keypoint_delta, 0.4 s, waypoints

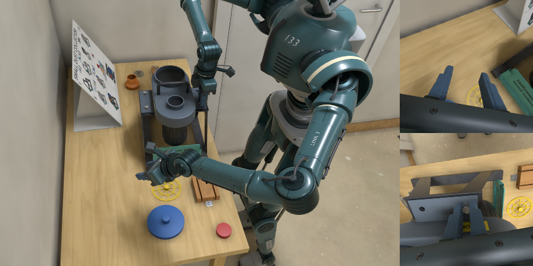R 63 860 997, -4 100 2, 30 3 -95, 12. L -109 898 700, -61 69 39, 53 0 85, 45. Base. Camera 1084, 5 72 70, 100 -6 0

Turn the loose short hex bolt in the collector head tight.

R499500500525501493476499508 L500501500 B500500500
